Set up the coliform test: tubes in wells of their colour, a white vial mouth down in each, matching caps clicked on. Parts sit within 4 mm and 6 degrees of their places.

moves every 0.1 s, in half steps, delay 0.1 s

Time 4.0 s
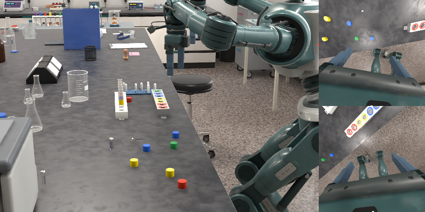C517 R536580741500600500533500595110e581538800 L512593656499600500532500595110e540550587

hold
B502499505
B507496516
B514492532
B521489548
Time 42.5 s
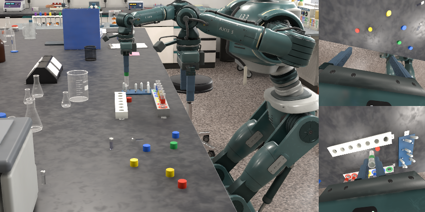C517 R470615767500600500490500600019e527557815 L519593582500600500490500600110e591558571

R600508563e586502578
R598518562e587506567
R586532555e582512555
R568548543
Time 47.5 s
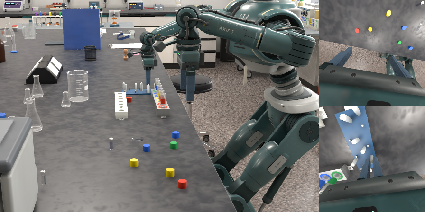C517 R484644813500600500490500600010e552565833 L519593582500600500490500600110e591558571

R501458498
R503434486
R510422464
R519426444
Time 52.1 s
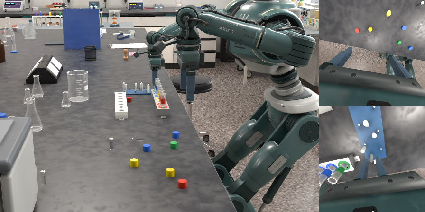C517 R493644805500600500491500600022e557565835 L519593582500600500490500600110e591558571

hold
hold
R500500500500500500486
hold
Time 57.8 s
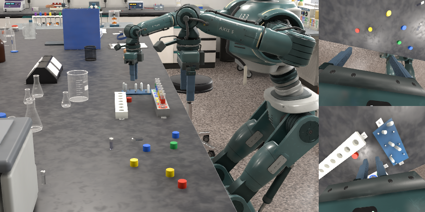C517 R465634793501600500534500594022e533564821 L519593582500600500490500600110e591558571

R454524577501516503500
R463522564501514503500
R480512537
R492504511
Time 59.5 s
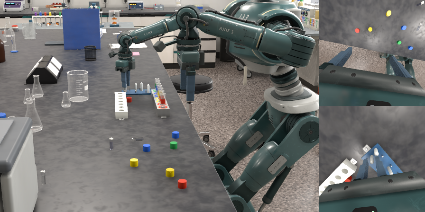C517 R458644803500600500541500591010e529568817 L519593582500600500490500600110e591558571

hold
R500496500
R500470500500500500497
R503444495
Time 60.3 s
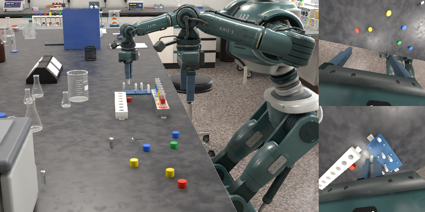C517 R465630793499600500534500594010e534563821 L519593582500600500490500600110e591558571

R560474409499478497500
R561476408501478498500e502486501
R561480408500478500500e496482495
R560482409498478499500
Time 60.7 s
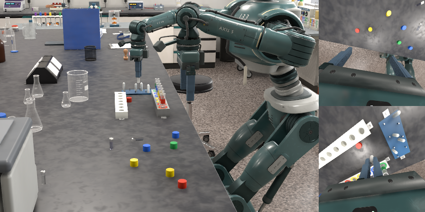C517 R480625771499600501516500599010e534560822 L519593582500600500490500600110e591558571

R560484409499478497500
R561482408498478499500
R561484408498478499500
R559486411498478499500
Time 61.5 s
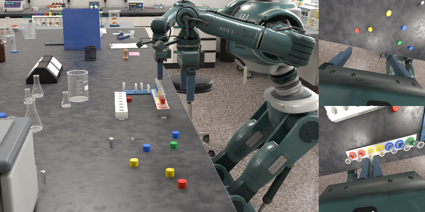C517 R500619741499600501491499600010e524557811 L519593582500600500490500600110e591558571

hold
hold
R499510502
R499520502e500504500
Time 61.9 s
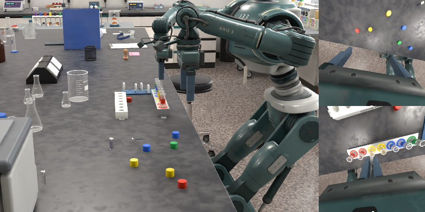C517 R500620741499600500491500600010e524558811 L519593582500600500490500600110e591558571

R500530500e498506499 Le499494502
R498534499e496510495
R500532500
R502528501
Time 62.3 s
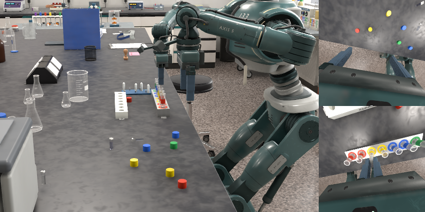C517 R500627741500600500491500600010e524560811 L519593582500600500490500600110e591556571

hold
R500504500
hold
hold
R500500500500500500512
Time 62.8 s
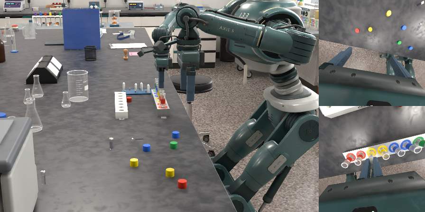C517 R500629741500600500491500600010e524561811 L519593582500600500490500600110e591556571

hold
hold
hold
R500490500
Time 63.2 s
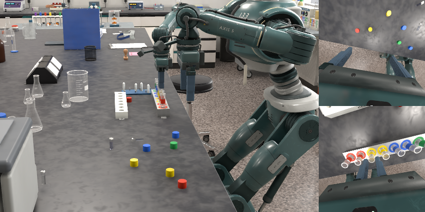C517 R500629741500600500491500600022e524561811 L519593582500600500490500600110e591556571

R499474502
R489462521
R474460552
R462470579
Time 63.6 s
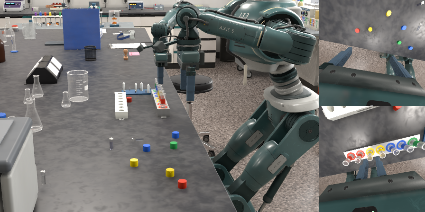C517 R498622746499600500491500600022e527558814 L519593582500600500490500600110e591556571

R457486593
R454500598
R454508598
R454516598
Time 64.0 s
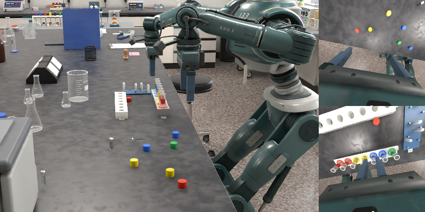C517 R487621768500600500491500600022e536559823 L519593582500600500490500600110e591556571

R455520596e526500519
R455524596
R456526595500500500500
R457534593
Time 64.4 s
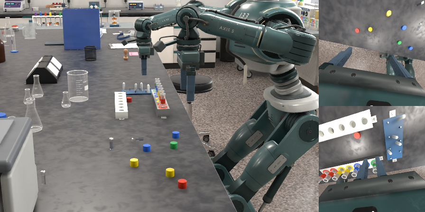C517 R478627789500600499491501600022e541560827 L519593582500600500490500600110e591557571

R456540590
R462544579
R472548560
R483540536
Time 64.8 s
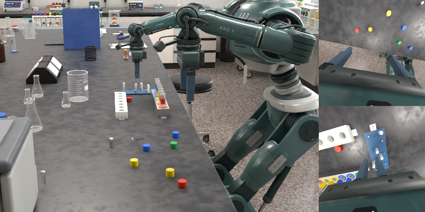C517 R470636804500600499491501600022e540563826 L519593582500600500490500600110e591557571

R492520514
hold
hold
hold
R500500500
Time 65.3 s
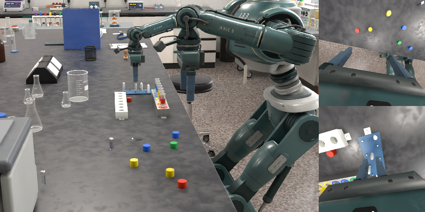C517 R470637805500600500491500600022e539564826 L519593582500600500490500600110e591557571

R502506501
R502514501
R502526501
R500534500
R500528500
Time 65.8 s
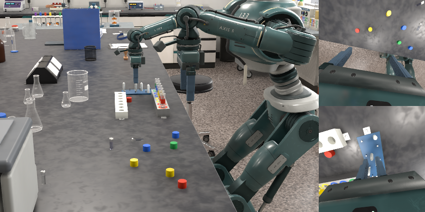C517 R470642805500600500491500600022e539566825 L519593582500600500490500600110e591557571

R500514500
hold
hold
R500500500500498500486
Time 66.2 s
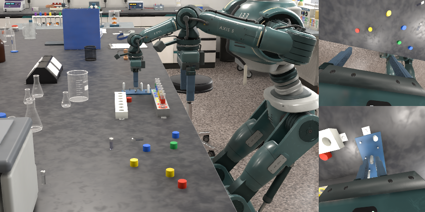C517 R470644805500600500491500600022e539566825 L519593582500600500490500600110e591557571

hold
hold
hold
hold
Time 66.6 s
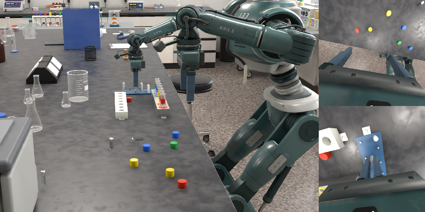C517 R470644805500600500490500600010e539566825 L519593582500600500490500600110e591557571

hold
R500496500500502500497
R500472500
R503446495
R515442467
R532450440
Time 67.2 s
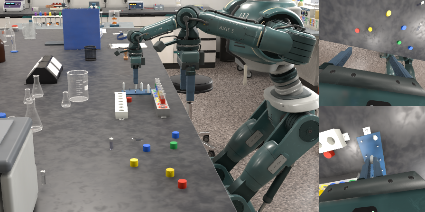C517 R471637804500600500491500600010e540564827 L519593582500600500490500600110e591557571

R543460419e508480506
R547462412
R549466408
R549468408
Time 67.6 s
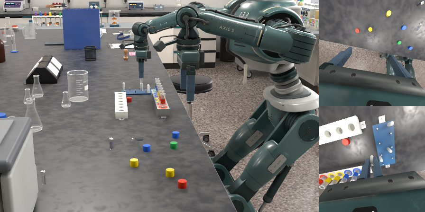C517 R481627785500600500491500600010e542560827 L519593582500600500490500600110e591556571

R547470407
R547472407
R550474407e471486478
R549478408e467482473
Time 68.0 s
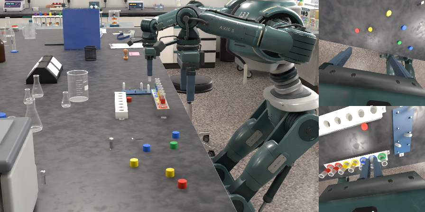C517 R492621765500600500491500600010e537559824 L519593582500600500490500600110e591556571

R543488419e467490473
R535496435
R520500463
hold
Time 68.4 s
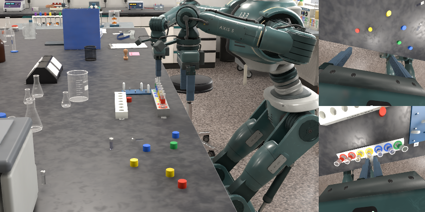C517 R499620751500600500491500600010e531557819 L519593582500600500490500600110e591556571

hold
hold
R500510500
R500520500
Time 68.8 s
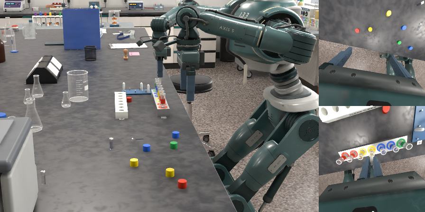C517 R499620751500600500491500600010e531558819 L519593582500600500490500600110e591556571

R500530500
R500534500
R500532500
R500526500
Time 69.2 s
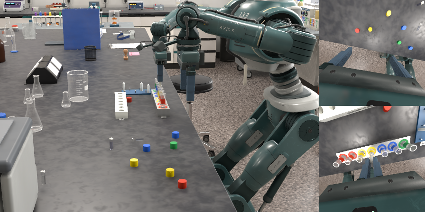C517 R499627751500600500491500600010e530560818 L519593582500600500490500600110e591556571

R500514500
R500504500
hold
hold
R500500500500498500512
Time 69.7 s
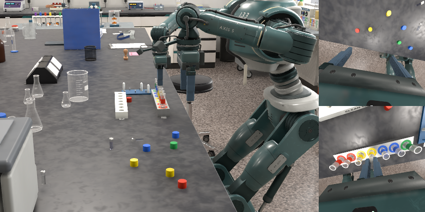C517 R499629751500600500491500600010e530561818 L519593582500600500490500600110e591556571

hold
R500500500500500500500
hold
R500492500
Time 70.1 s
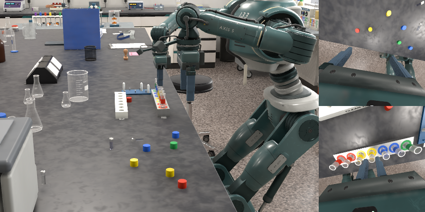C517 R499629751500600500491500600022e530561818 L519593582500600500490500600110e591556571

R499476502
R485466519500502500500
R464468546500504500500
R447480569500508500500
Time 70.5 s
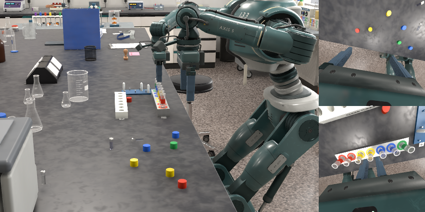C517 R495623756500600500492500600022e532559820 L519593582500600500490500600110e591556571

R439498581500510500500
R436512586500510500500
R436520586500510500500e513502509
R437522584502512501500e505500503
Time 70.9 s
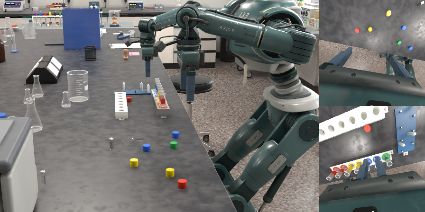C517 R481625775500600499500501600022e537560824 L519593582500600500490500600110e591556571

R438526582502512501500
R438528582502512501500
R438530582502510501500
R439532581502510501500
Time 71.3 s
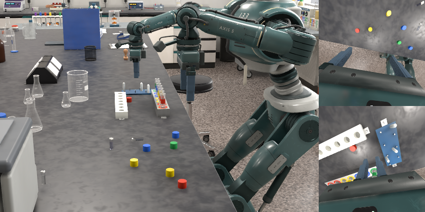C517 R469630791500600500508500600022e535562823 L519593582500600500490500600110e591557571

R439532581500512500500
R444530575500510500500
R453528563502508501500
R466520543501506503500
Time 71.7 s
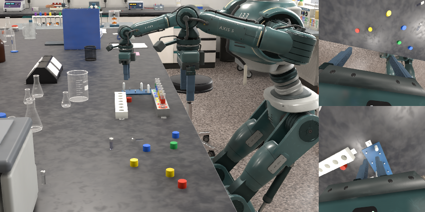C517 R457636807501600500515500599022e529566817 L519593582500600500490500600110e591557571

R483510518
R495502504
hold
hold
R503508499
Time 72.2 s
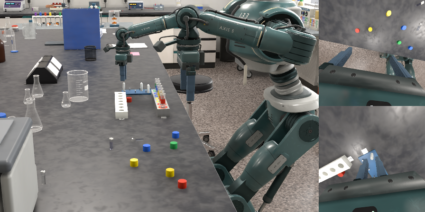C517 R455638809500600500516500599022e528567816 L519593582500600500490500600110e591557571

R503520499
R502530501
R500532500
R500522500
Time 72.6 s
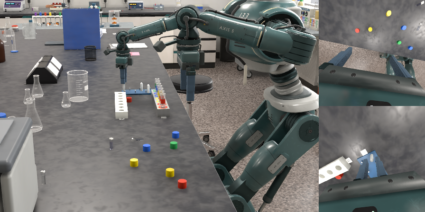C517 R456643809500600500516500599022e528569815 L519593582500600500490500600110e591557571

hold
hold
hold
R500500500500500500486
hold
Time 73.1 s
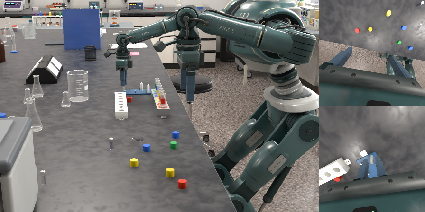C517 R455644809500600500516500599019e528569815 L519593582500600500490500600110e591557571

hold
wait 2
R500500500500500500497
R501482498
R501452498
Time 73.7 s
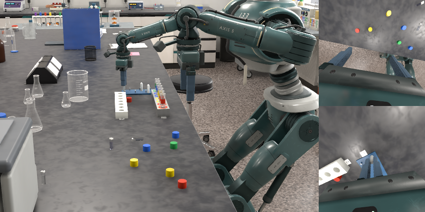C517 R456643809500600500516500599010e528569815 L519593582500600500490500600110e591557571

R516434486500498500500
R544436460500492500500
R569446439500488500500e546466545
R579458429501486498500
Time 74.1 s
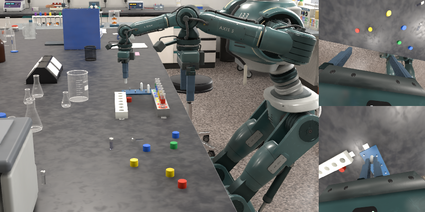C517 R464630802499600500511500599010e535562822 L519593582500600500490500600110e591556571

R584468424499484497500
R584474423498484499500
R586474424498484499500
R587476422498484499500
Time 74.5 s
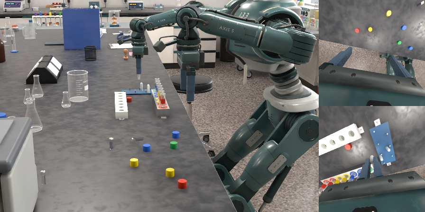C517 R479624788499600500502500600010e543560828 L519593582500600500490500600110e591556571

R580480427499486497500
R571484436499488497500
R551490455501490498500
R526496477
